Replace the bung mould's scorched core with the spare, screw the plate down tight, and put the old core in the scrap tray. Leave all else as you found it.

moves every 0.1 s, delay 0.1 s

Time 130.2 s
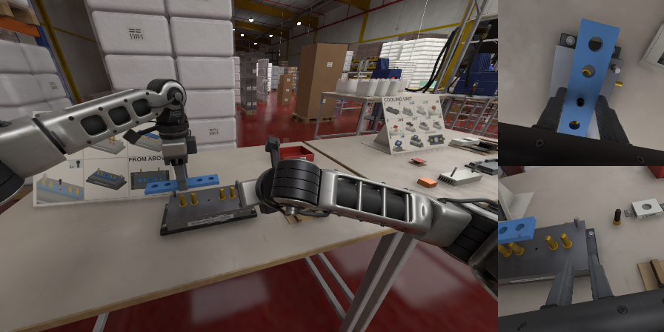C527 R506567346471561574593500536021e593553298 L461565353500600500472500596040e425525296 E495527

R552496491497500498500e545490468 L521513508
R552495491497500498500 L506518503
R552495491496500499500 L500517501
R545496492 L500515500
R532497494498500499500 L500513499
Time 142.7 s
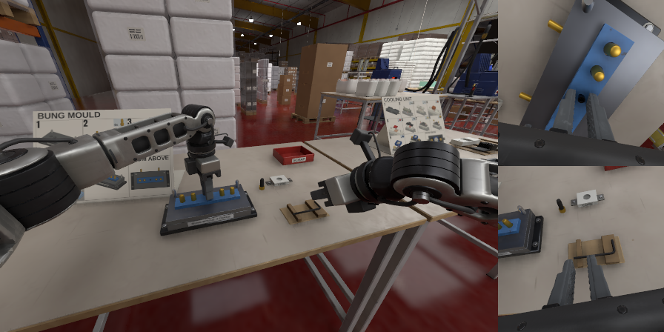C527 R540564340473567570593500536018e619546274 L470578357500600500570500429017e430532298 E495527

L499500500500442500500
L500500500500442500500
L500500500500443500500
L500500500500443500500
L500500500500443500500
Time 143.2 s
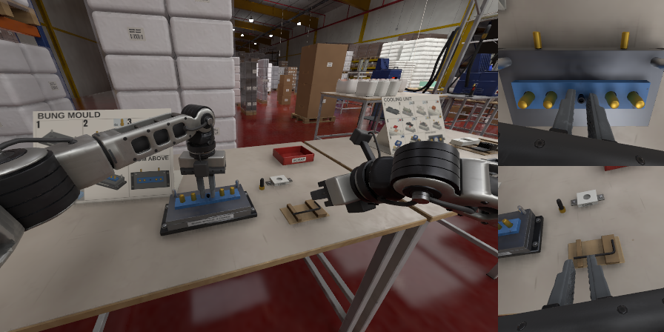C527 R540564340473567570593500536018e619546274 L469578357500600500596500527017e429532297 E495527

L500500500500443500500
L500500500500443500500
L500500500500443500500
L500500500499443500500
L500500500499450500483
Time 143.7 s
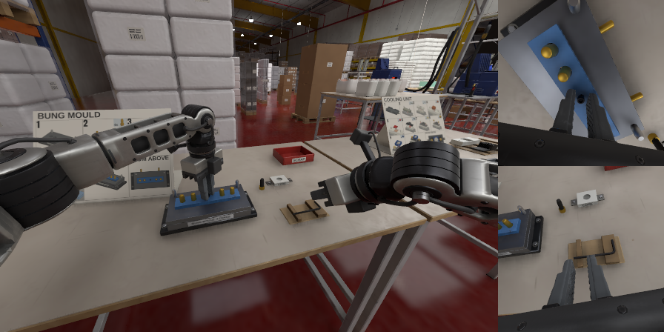C527 R540564340473567570593500536018e619546274 L469578357500600500524500597017e429532298 E495527

L500500500500489500500
L500500501501532500500
L500500501500553500500
L500500500500557500500
L500500500500558500500
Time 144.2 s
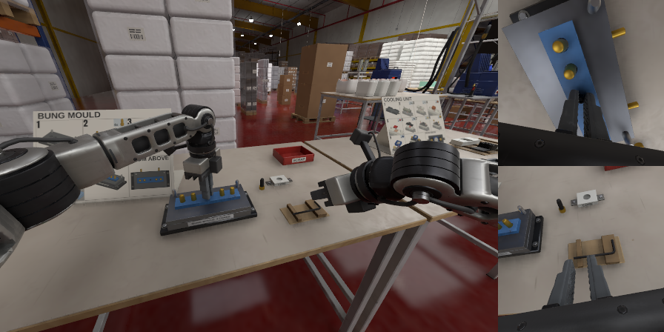C527 R540564340473567570593500536018e619546274 L469579357500600500546500589009e430532298 E495527

L500500500500558500500
L500500500500557500500
L500500500500557500500
L500500500500557500500
L500500500500557500500
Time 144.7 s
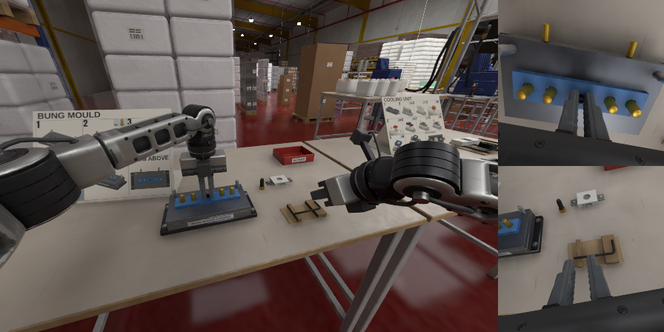C527 R540564340473567570593500536018e619546274 L470579357500600500600500503009e430532298 E495527

L500500500500557500500
L499500500500557500500
L499500500500557500500
L499500500500557500500
L499500500500557500500
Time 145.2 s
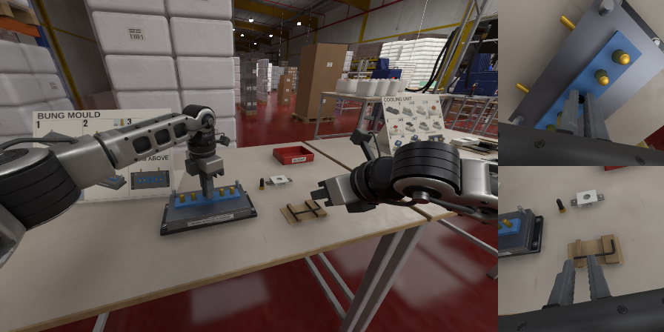C527 R540564340473567570593500536018e619546274 L470579357500600500551500414009e430532298 E495527

L499500500500557500500
L499500500500558500500
L499500501500558500500
L499500501500557500500
L499500501500557500500
